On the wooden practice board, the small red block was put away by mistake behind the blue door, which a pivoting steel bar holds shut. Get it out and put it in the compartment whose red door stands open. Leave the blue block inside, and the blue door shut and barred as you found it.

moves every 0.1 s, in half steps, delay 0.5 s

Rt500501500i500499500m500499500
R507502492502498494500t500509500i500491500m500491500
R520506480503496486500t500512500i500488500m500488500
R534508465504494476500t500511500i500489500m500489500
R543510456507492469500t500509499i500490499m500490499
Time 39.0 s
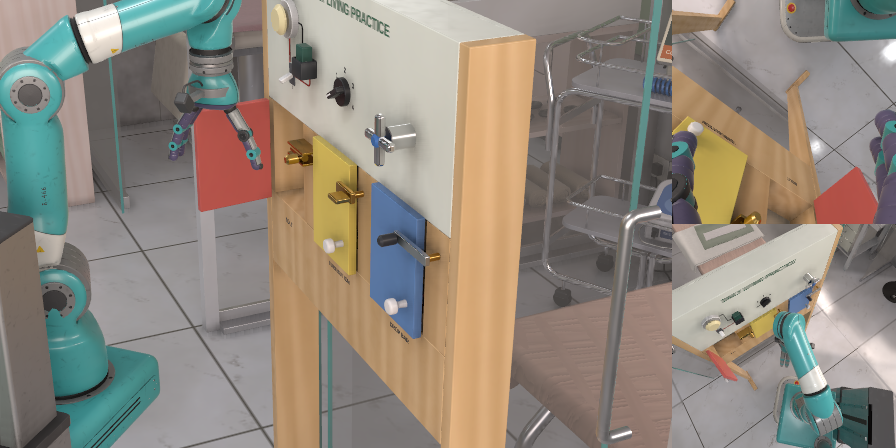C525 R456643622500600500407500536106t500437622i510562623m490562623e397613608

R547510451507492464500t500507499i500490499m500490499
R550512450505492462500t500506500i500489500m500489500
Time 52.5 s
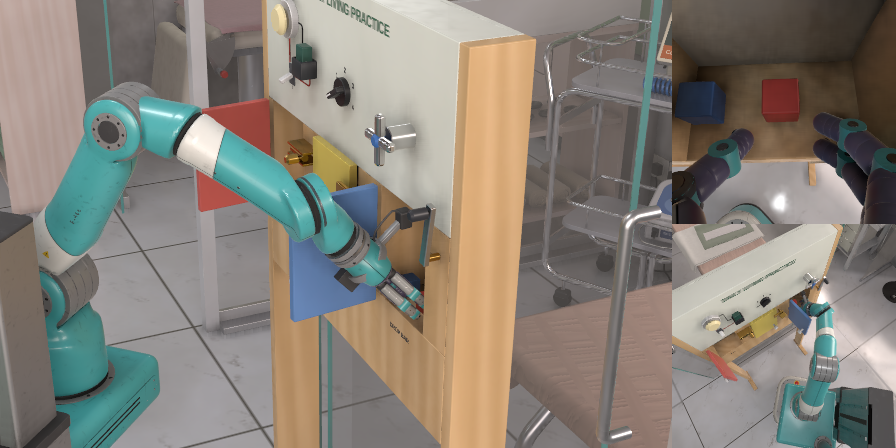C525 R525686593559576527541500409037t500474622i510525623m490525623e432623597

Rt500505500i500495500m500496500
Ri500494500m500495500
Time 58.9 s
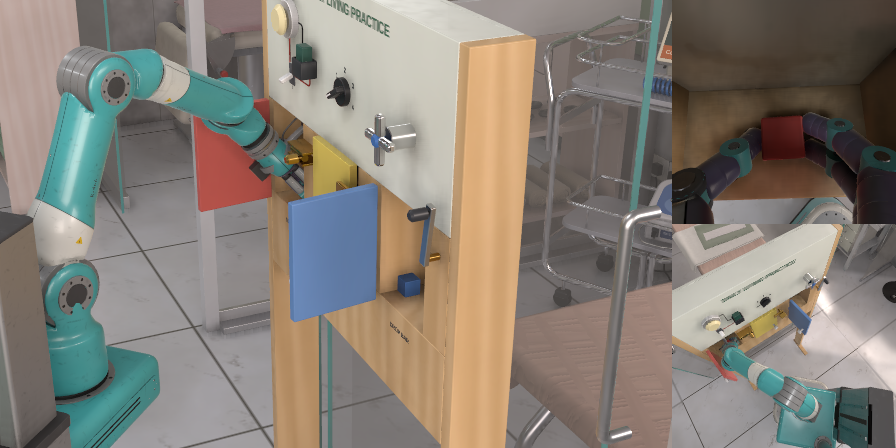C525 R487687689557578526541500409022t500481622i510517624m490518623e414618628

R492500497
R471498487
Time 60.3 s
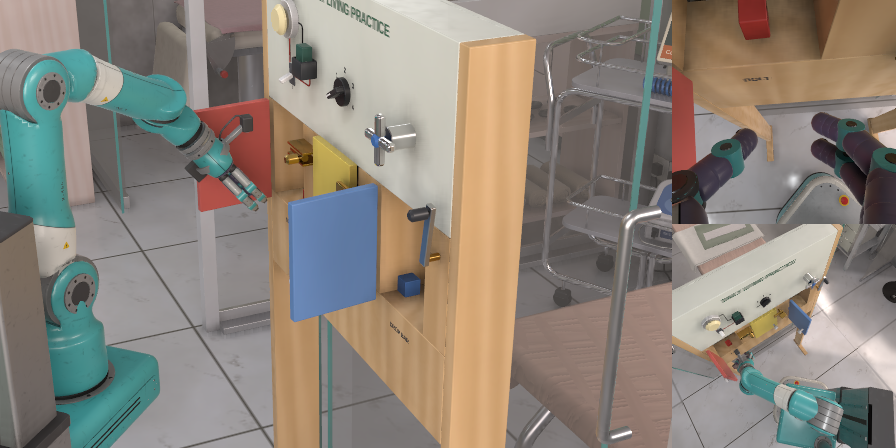C525 R462680671559577524537501407031t500477622i510523623m490523623e396613608

R540480402497512497500
R540480402497512497500
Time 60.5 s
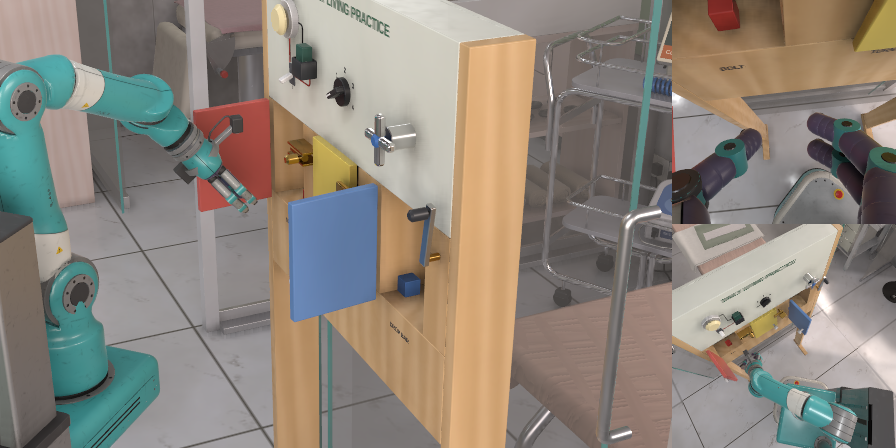C525 R461677661560577523534501406027t500479622i510520623m490521623e390614600

R542480402497512497500
R542482402499510497500
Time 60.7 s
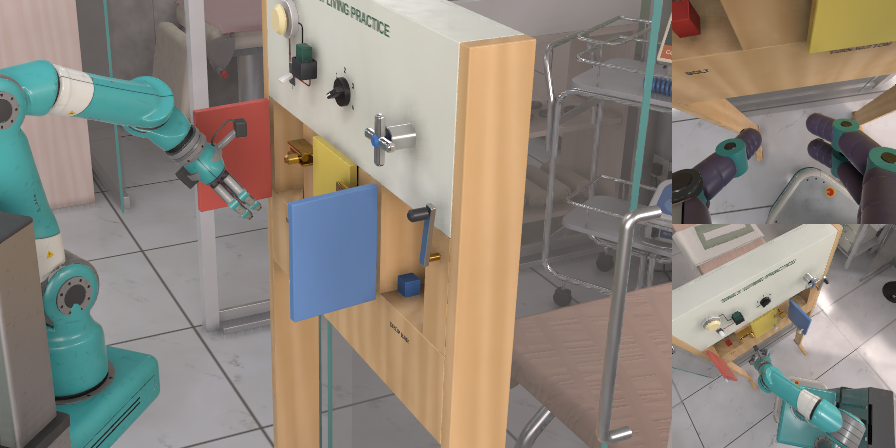C525 R464675651561577520530501405028t500478623i510520623m490521623e384615596

R541482404499510496500
R536484411499508496500
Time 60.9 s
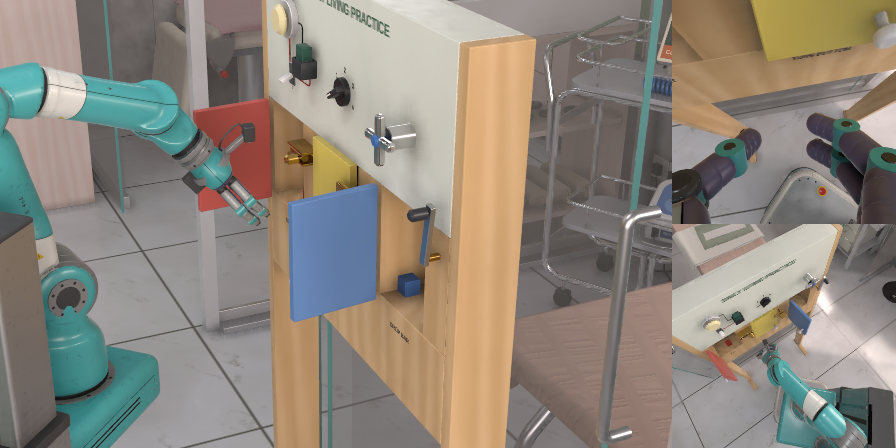C525 R468673641562576518526501404028t500479622i510521623m490521623e379616596

R533488420499506496500
R529492432501502496500
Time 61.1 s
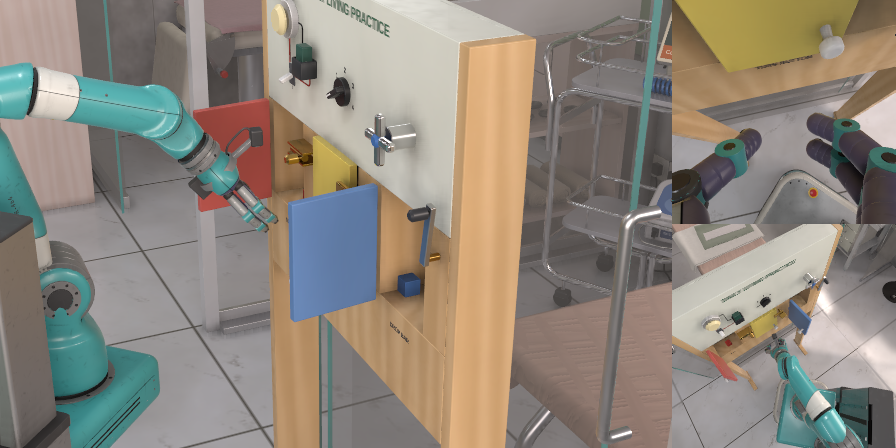C525 R472671631563576515523500403028t500479622i510521623m490521623e375617600

R526496439503498492500
R526500439502496488500
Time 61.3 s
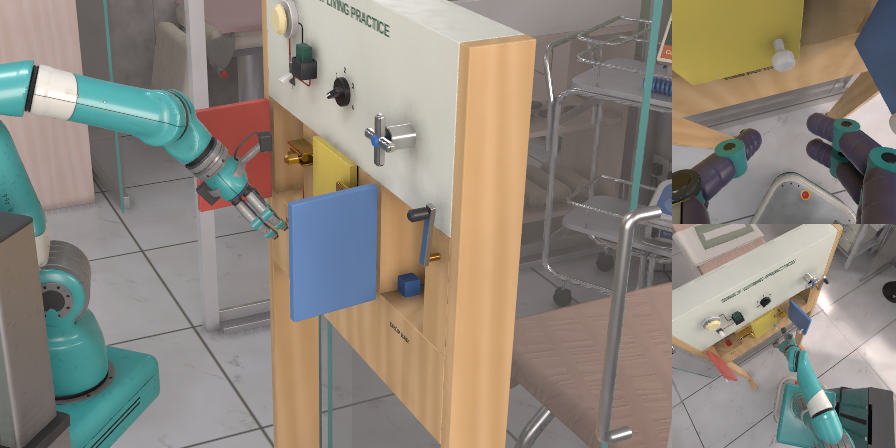C525 R477669618565575513519501402028t500479622i510521623m490521623e376616607

R530500434502496484500
R540502431502494482500
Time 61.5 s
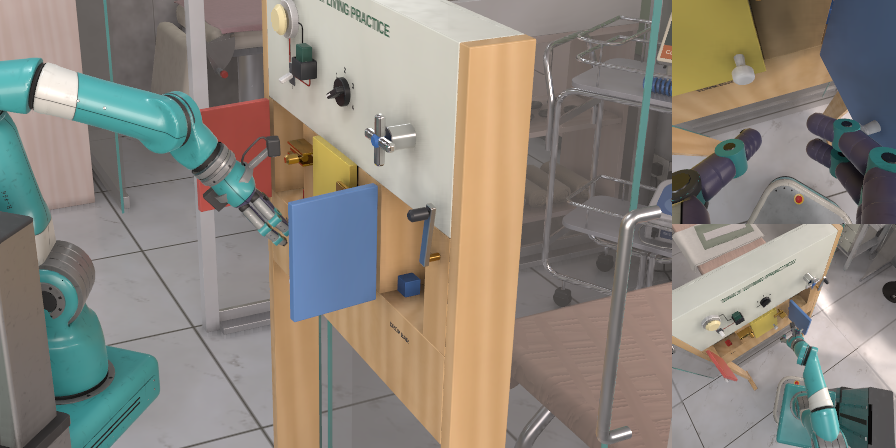C525 R481668610566574512517501401028t500479622i510521623m490521623e378616610

R549502435504494478500
R559502443502494475500
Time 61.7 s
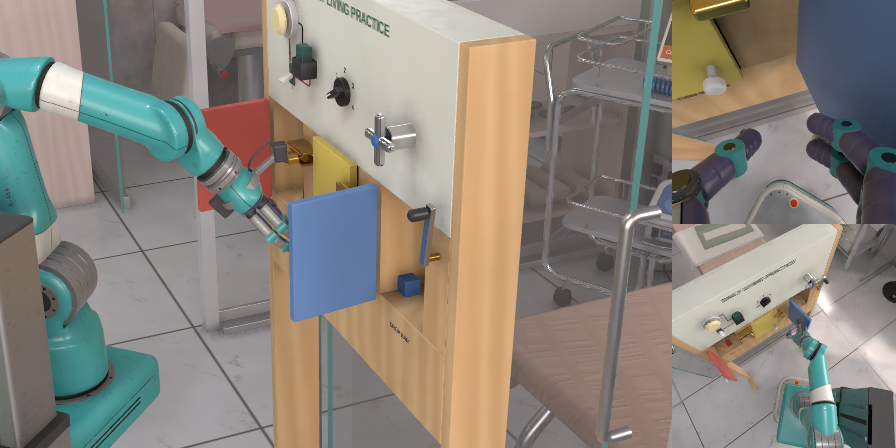C525 R483667605567573513518501402028t500479622i510521623m490521623e380615611

R566502452504492472500
R572502464506492472500
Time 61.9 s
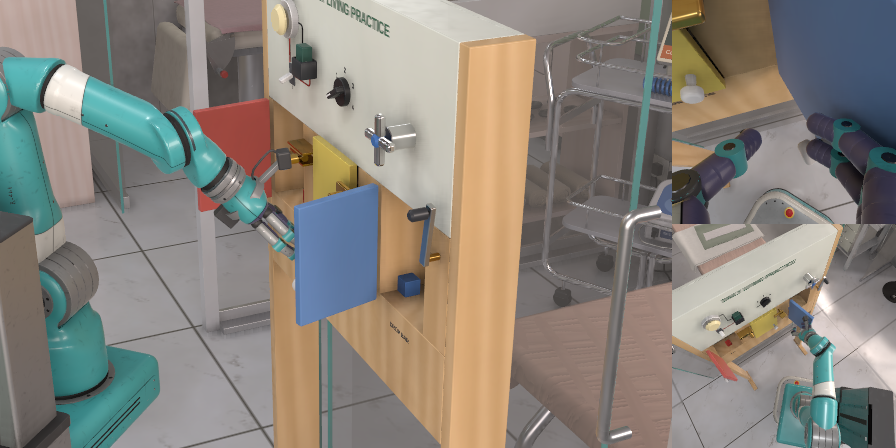C525 R485667599570570515519502402028t500479622i510521623m490521623e384614612

R574502478506492472500
R567502492504492476500
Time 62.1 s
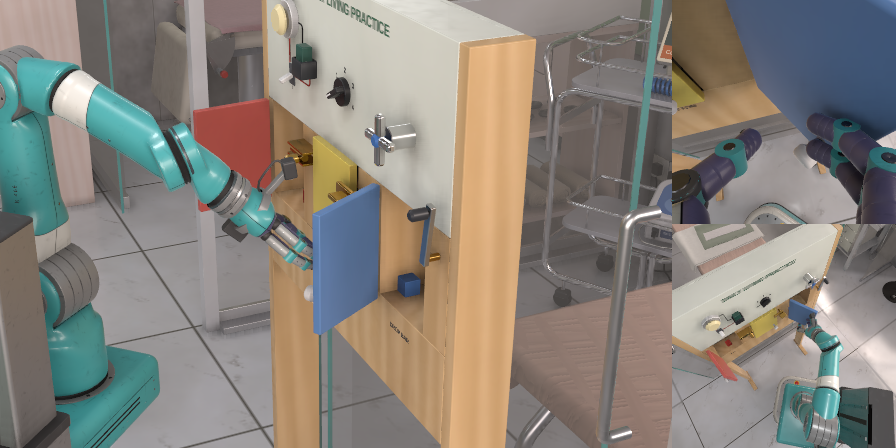C525 R491667590575563519523502403028t500479622i510521623m490521623e393613610

R555502501506494479500
R545502505504494482500
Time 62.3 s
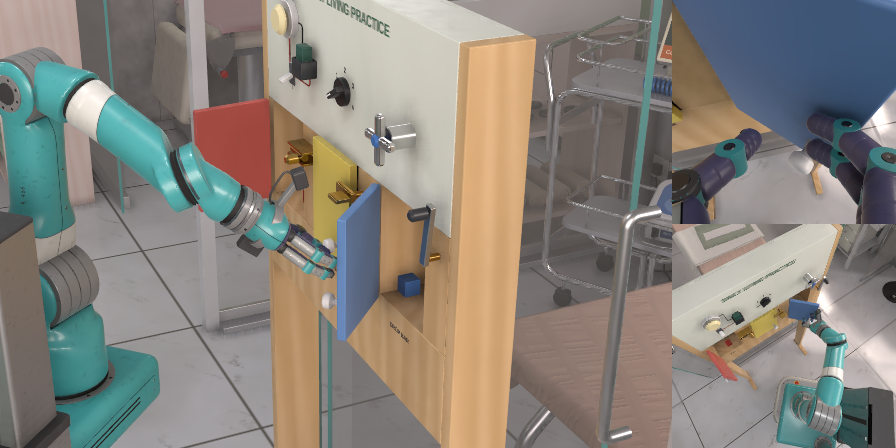C525 R498667585580556522526501403028t500479622i510521623m490521623e401613606

R534502506503496486500
R518500504503498492500
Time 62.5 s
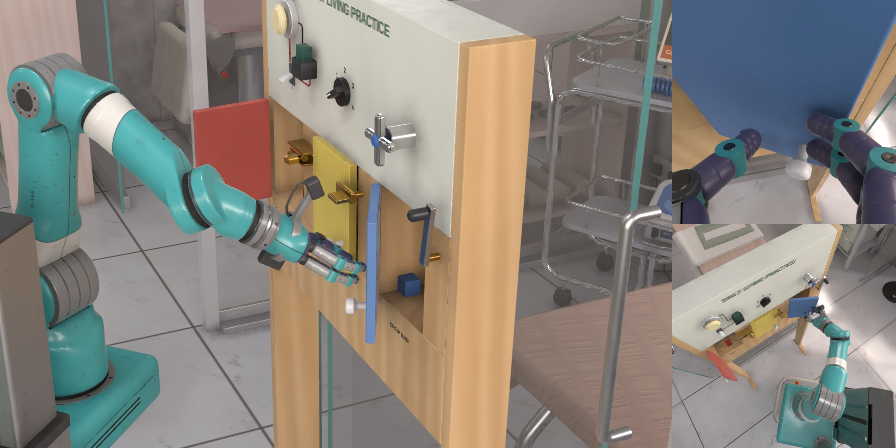C525 R506667582584547525528501404028t500479622i510521623m490521623e408614601

hold
hold
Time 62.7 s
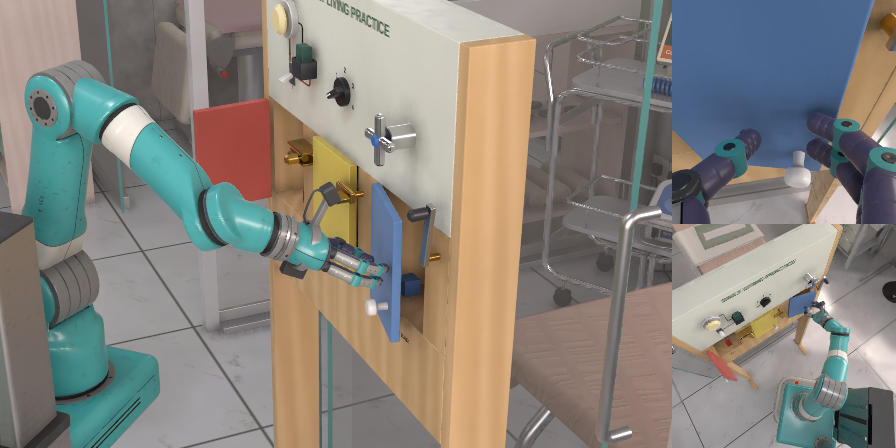C525 R512668582587541528531500405028t500479622i510521623m490521623e413616598

hold
R486488484495498496500
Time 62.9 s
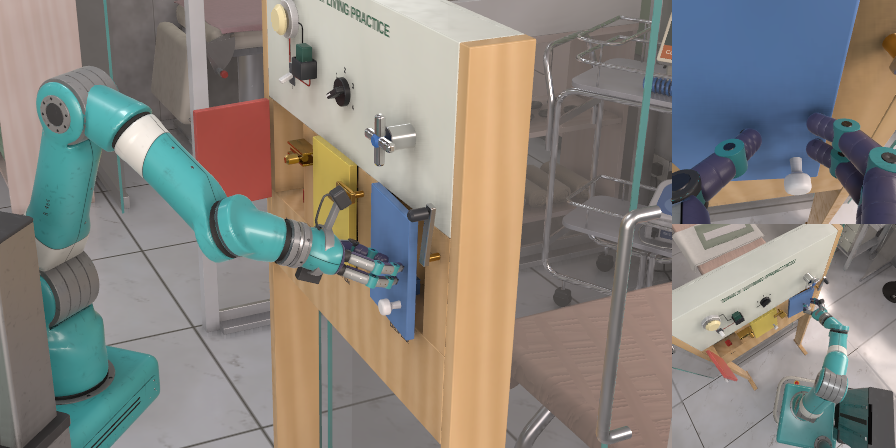C525 R515668583588537530532500405028t500479622i510521623m490521623e415616597

R474472467488498491500
R467454450481498487500
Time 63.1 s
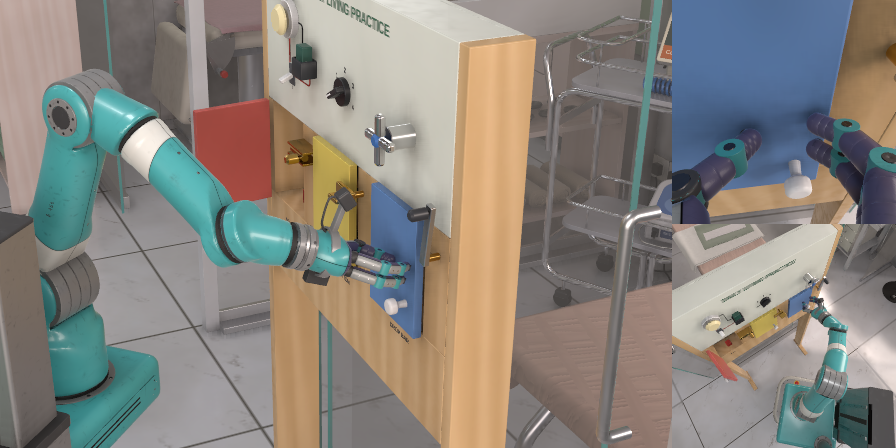C525 R517667583589534531533500406028t500479622i510521623m490521623e417617596

R472440443478498484500
R486430440476500483500
R502426441476500485500
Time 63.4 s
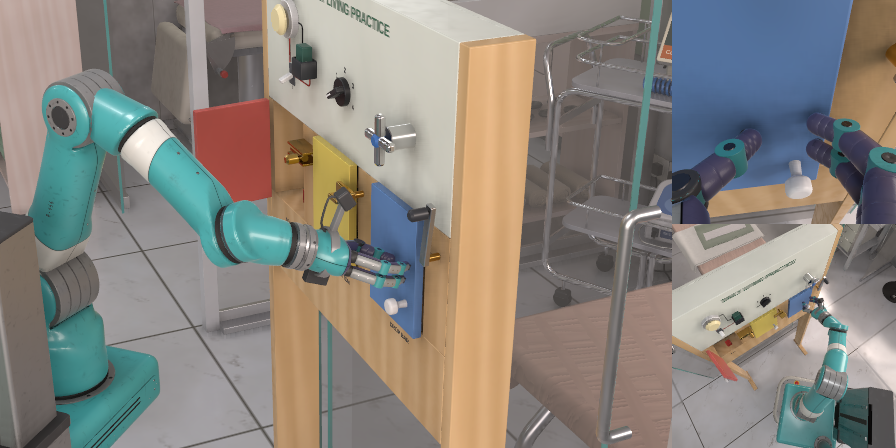C525 R517668583589534531533500405028t500479622i510521623m490521623e417617596

R513428447477500487500
R518436456479500488500
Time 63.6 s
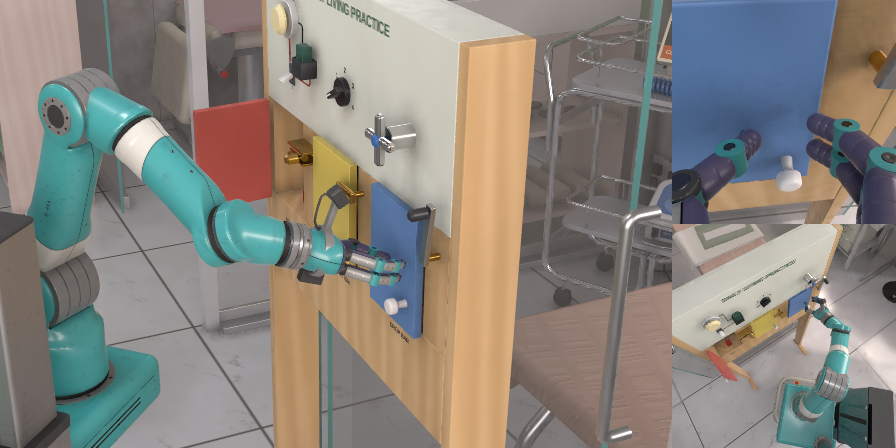C525 R514665580589533530533496406028t500479622i510521623m490521623e415617596

R528454476486500491500
R539474497492500493500t500503500i500496500m500496500
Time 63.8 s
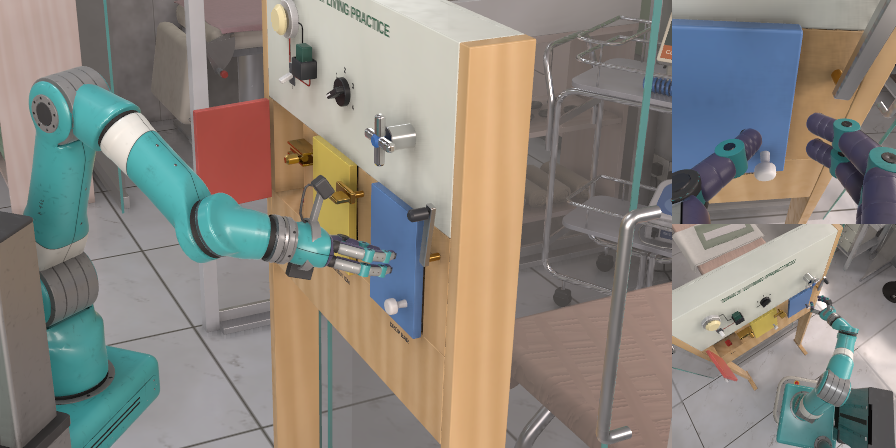C525 R511659574591530528534486407028t500479622i510521623m490521623e412616596

R543490511497500497500t500508500i500492500m500493500
R537496515t500503499i500497499m500497499
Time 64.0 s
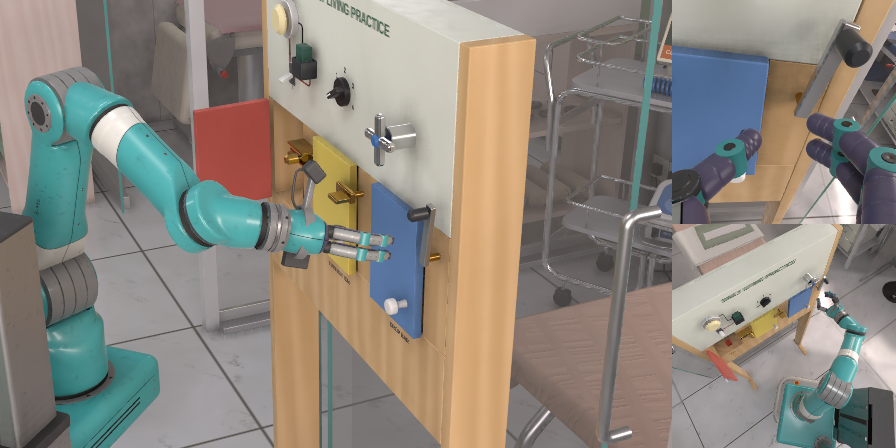C525 R511651567593528526533476409028t500479622i510521623m490521623e412616595

R522500510500500500500t500502500i500498500m500498500
Rt500504500i500495500m500495500
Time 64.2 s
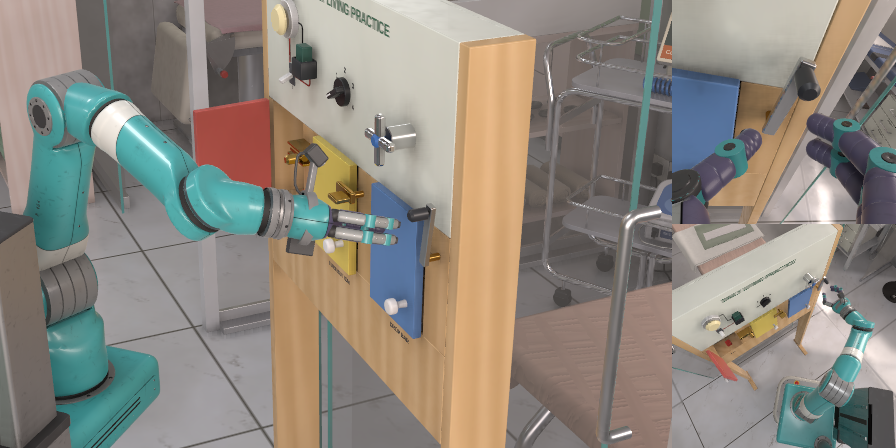C525 R513643562594525524532466411028t500479622i510521623m490521623e414617593

Rt500503501i500496501m500496501
Rt500504500i500496500m500496500
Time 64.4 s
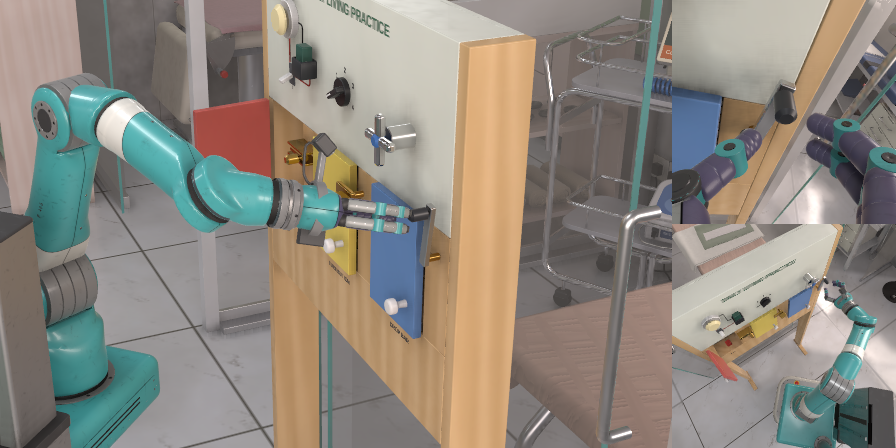C525 R517641562594525524531464412027t500479622i510520623m490520623e415617592

Rt500501500
Rt500507498i500494498m500494498
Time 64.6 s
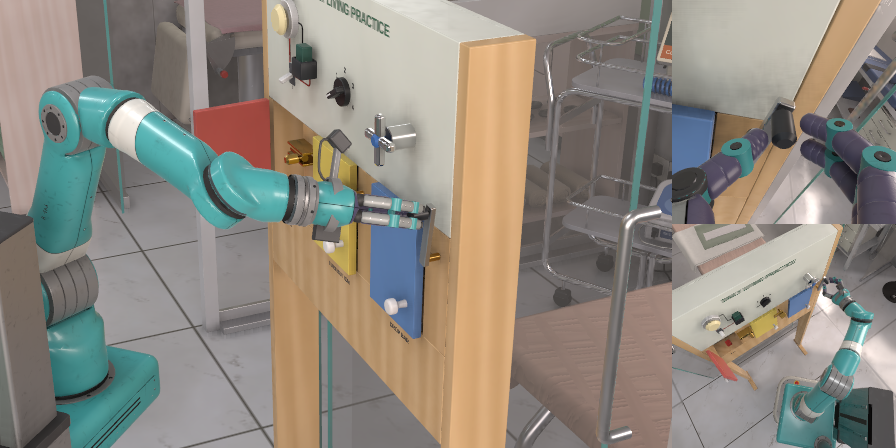C525 R521640563594524524531464412018t500484622i510516623m490516623e417618592

R497500508496498499500t500512495i500491496m500491496
R489500524487496495500t500513494i500490496m500490496
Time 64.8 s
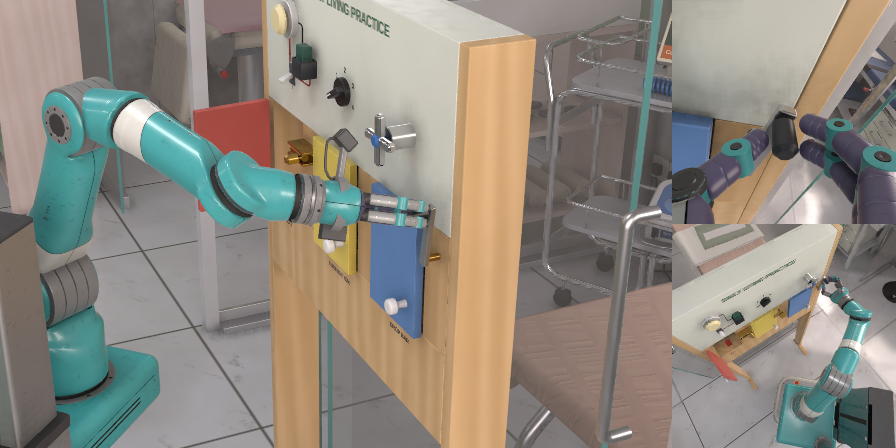C525 R522640564594525524532464412018t500484622i510516623m490516623e418618591

R481504542475494493500t500511495m500490496
R476512549469492493500t500510496
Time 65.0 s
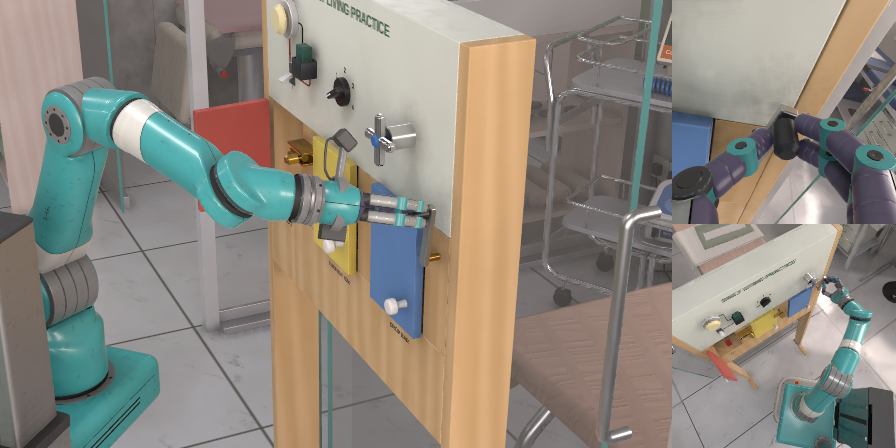C525 R522640564594524524531464412012t500486622i510513623m490513623e418618591

R476522549467490492500i500492497m500491497
R480534544467490492500t500509496
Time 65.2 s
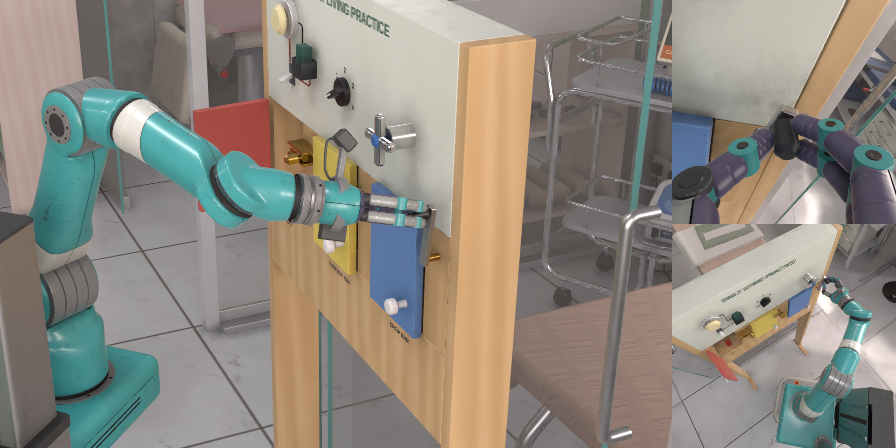C525 R522640564594524524532463413008t500488622i510510622m490511623e417618592

R481542540466490494500i500493498
R486550533466490494500t500509496m500494498
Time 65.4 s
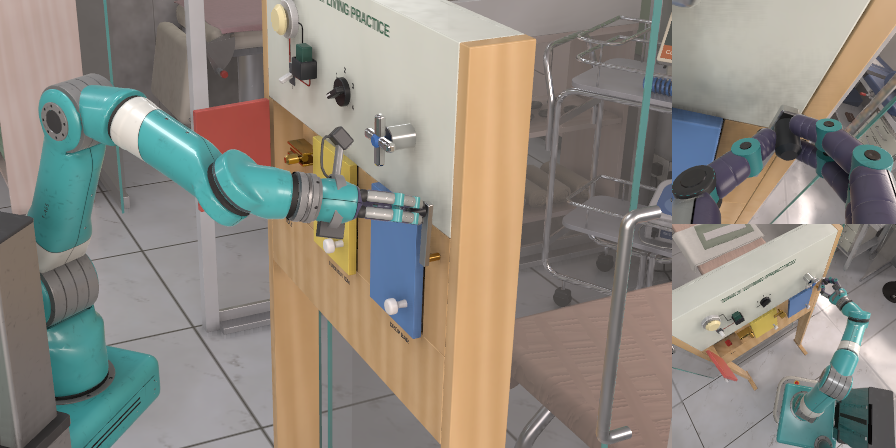C525 R520641568594524523532455417007t500489621i510510622m490511623e415617595

R489554524468492495500t500508496i500493498m500496498
R495552515470492494500t500508497m500497499
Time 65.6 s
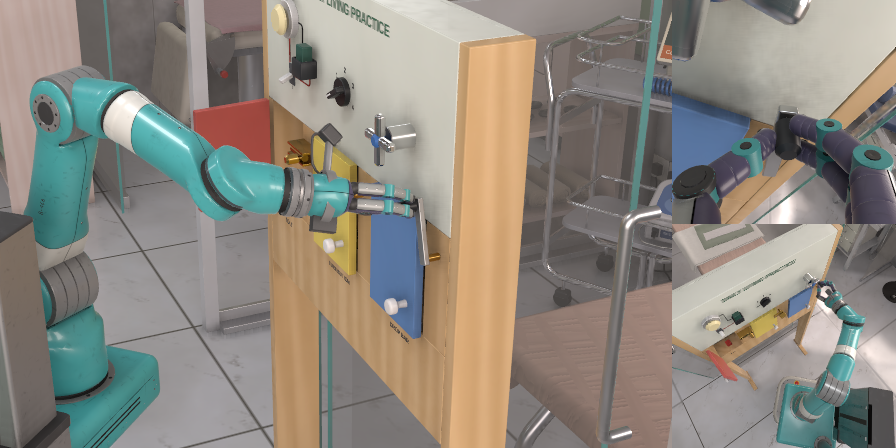C525 R518642572594524524533446422007t500489621i510510622m490511623e413616596

R497544508476494496500t500507497i500493498
R499526502m500498499
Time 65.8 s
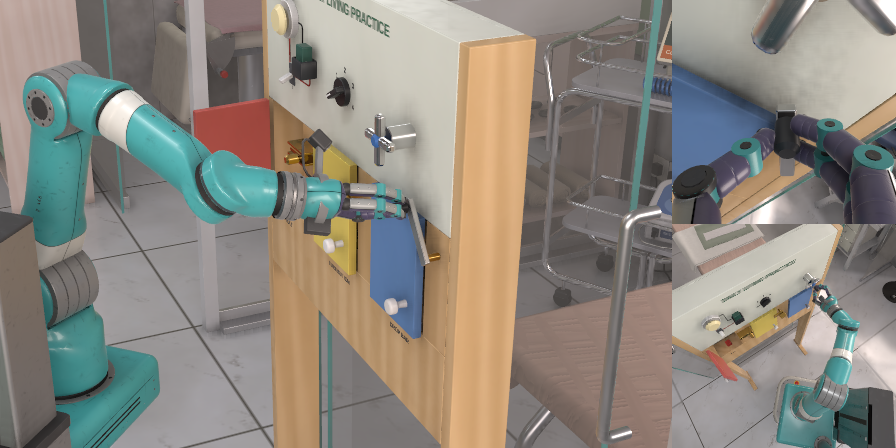C525 R516645577594523524533436431007t500489622i510511622m490510622e410615599

R500508500496500501500i500494498
hold
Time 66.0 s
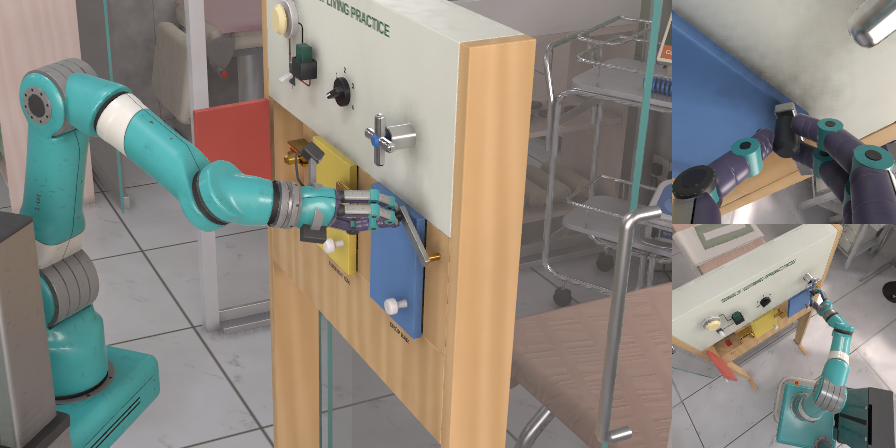C525 R514650580594524524534427440007t500489622i510511623m490509622e409615600

hold
Rt500505498i500496499m500499500
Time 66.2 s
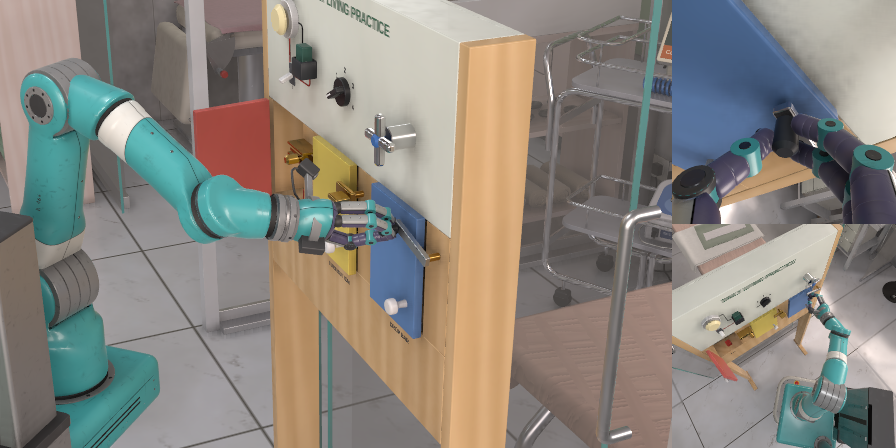C525 R513656582594524524533421449007t500488622i510511623m490508622e409615600

R497500497t500501500i500499500
R479500493502498501500t500499500i500501500m500501500
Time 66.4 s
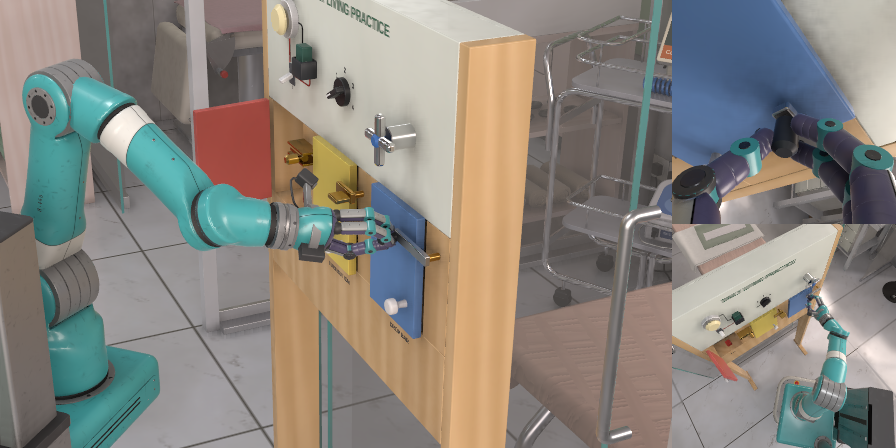C525 R513658582594524523533419452008t500488622i510511623m490509622e410615600

R459498485501498503500t500498500i500503500m500502500
R442494477501498504500t500497500i500504500m500504500
R436492477497498508500t500492500i500508500m500509500
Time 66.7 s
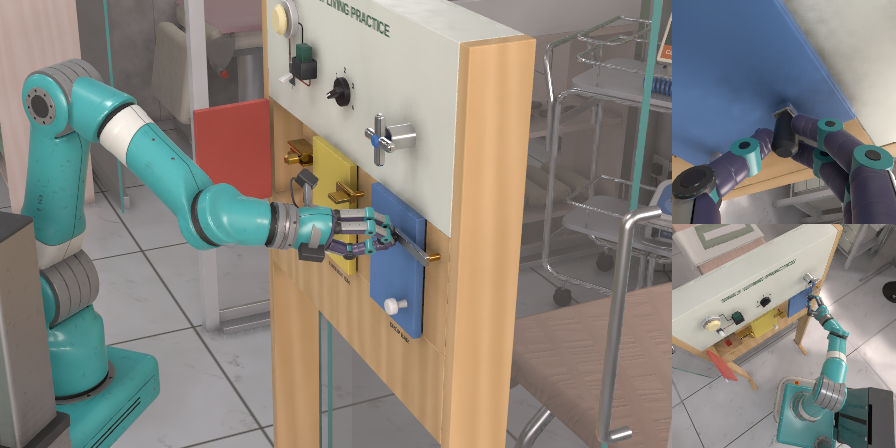C525 R513658582594525523533419452008t500488622i510511623m490509622e410615600

R427492472497500514500t500484500i500516500m500517501
R419488471496500516500t500479500i500521500m500523501
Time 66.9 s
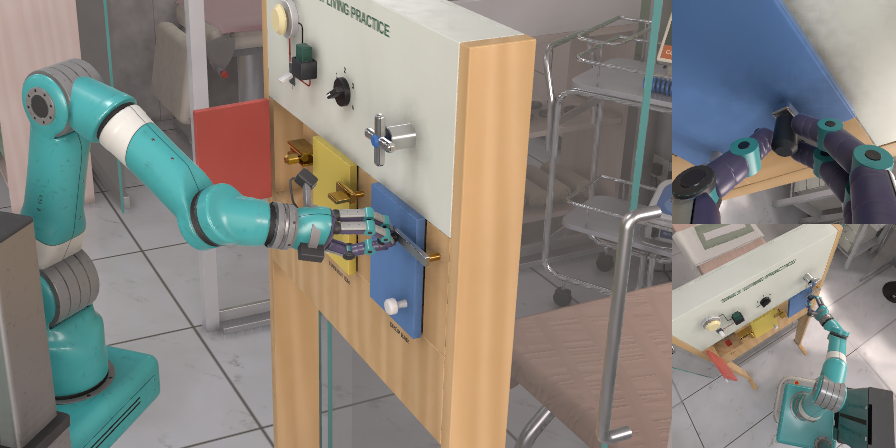C525 R513658582594525523533419452009t500487622i510512623m490509622e410615600

R430488475496500516500
R451492482498500512500t500489500m500513500
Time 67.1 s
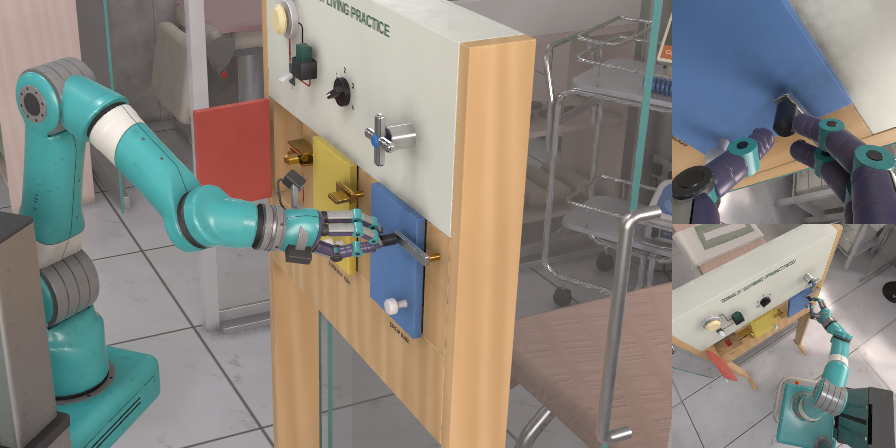C525 R506657579594526524535419452012t500486622i510513623m490511622e406614601

R476498489497500508500i500505500
hold
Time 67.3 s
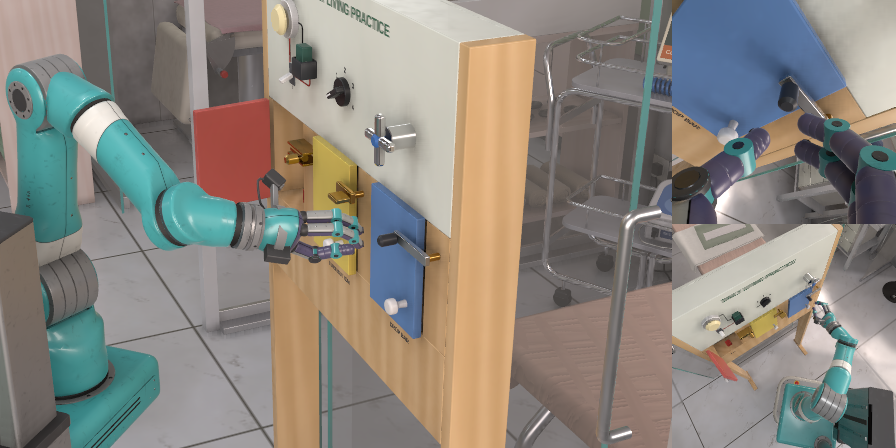C525 R501657577593528524537420453019t500482622i510517623m490515622e404614602

hold
Ri500501500
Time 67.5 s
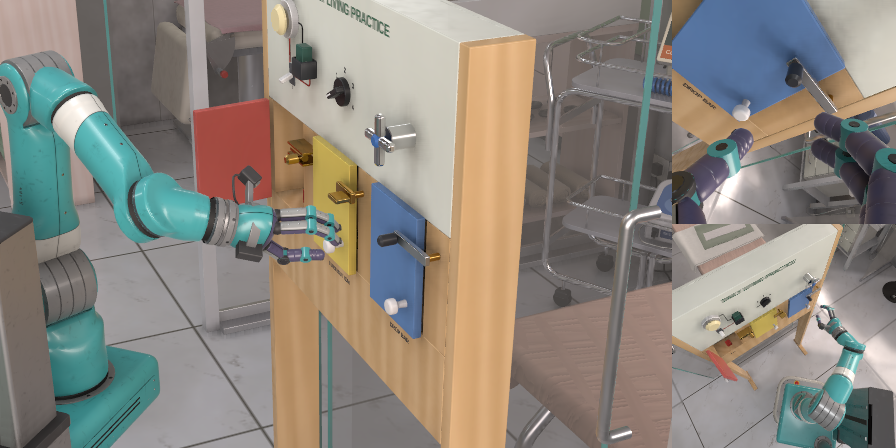C525 R490655574591535524542422454049t500467623i510531623m490530624e398613607

hold
hold
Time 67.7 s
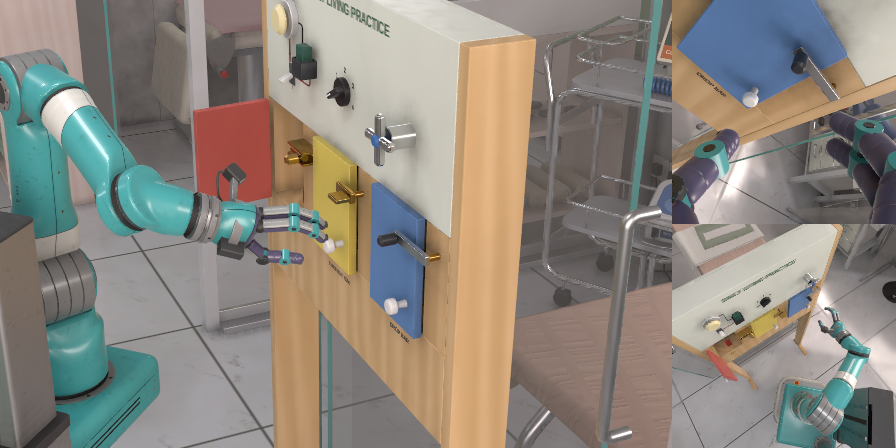C525 R488655572590537523544422455057t500464622i510535623m490535623e397613608

hold
hold
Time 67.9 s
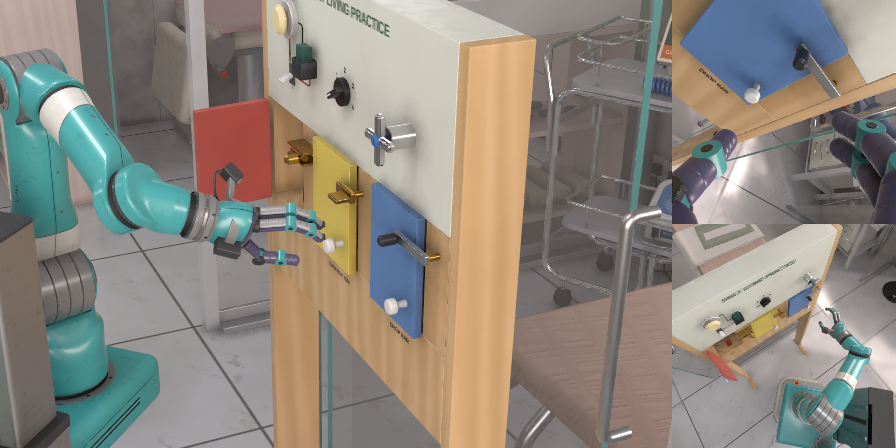C525 R487655572590538523544422455059t500463622i510536623m490536623e397613608

hold
hold
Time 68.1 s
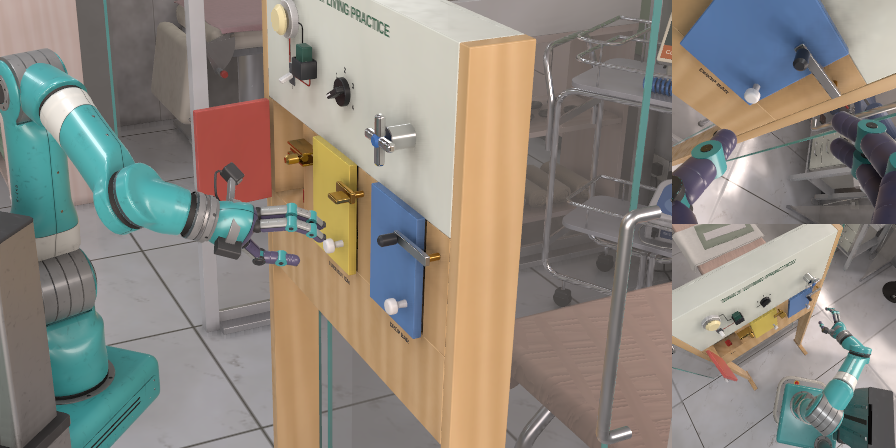C525 R487655572590538523544422455059t500462622i510536623m490536623e397613608

hold
hold
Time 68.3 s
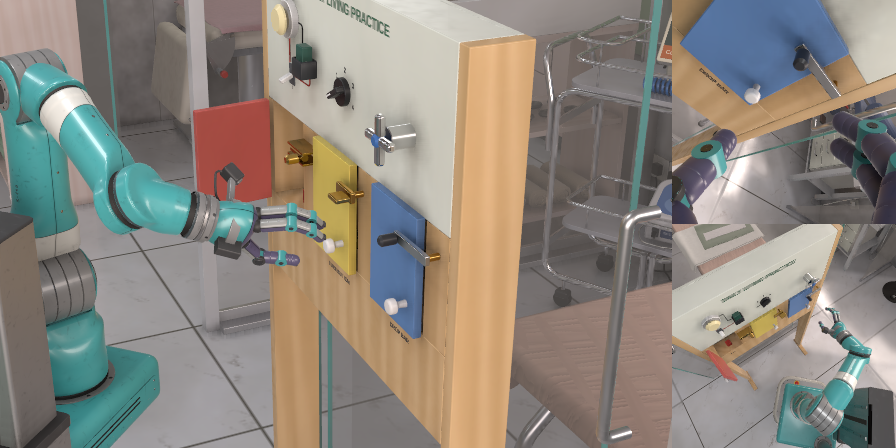C525 R487655572590538523544422455060t500462622i510536623m490536623e397613608

hold
hold
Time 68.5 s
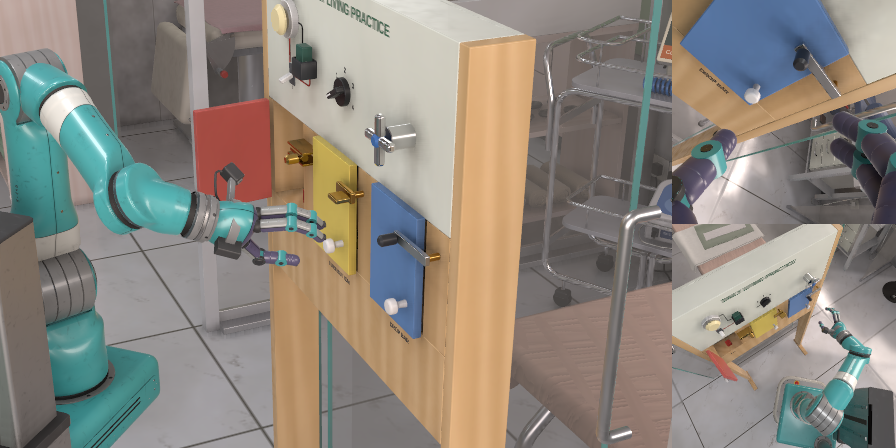C525 R487655572590538523544422455060t500462622i510536623m490536623e397613608

done
